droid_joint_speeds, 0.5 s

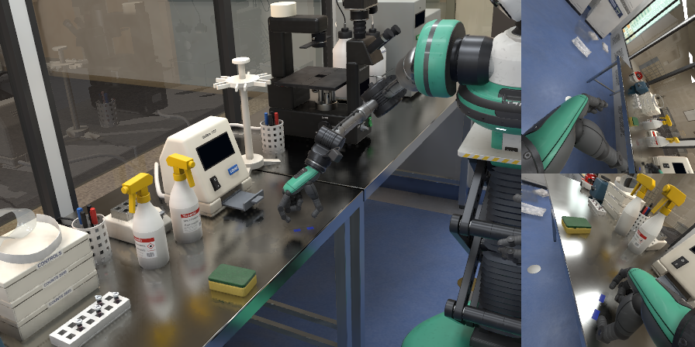R joints -40 39 33 127 27 -58 59, 349 -461 32, 16 16 -97, 70 -72 -1, 36, tips 15 11 114, 15 82 116, 7 43 74, -10 40 66, -21 40 59. L joints 15 26 -6 115 74 -59 63, 501 75 220, -5 -99 -13, -93 -1 37, 96, tips 15 12 123, 21 -106 124, 4 -106 125, -13 -107 122, -28 -104 102. Torso joints 227. Camera 1524 229 764, -76 -52 -40, -54 84 -8

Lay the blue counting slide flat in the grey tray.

[0.01, 0.00, -0.01, 0.00, -0.01, 0.00, 0.01, 0.59, 0.000, -0.008, 0.003, 0.000, 0.009, 0.003, 0.000, 0.000, 0.001, 0.001, 0.000, 0.002, 0.000, -0.002, 0.001, 0.00, 0.00, 0.00, 0.00, 0.00, 0.00, 0.00, 0.00, 0.000, 0.000, 0.000, 0.000, 0.000, 0.000, 0.000, 0.000, 0.000, 0.000, 0.000, 0.000, 0.000, 0.000, 0.000, 0.000]
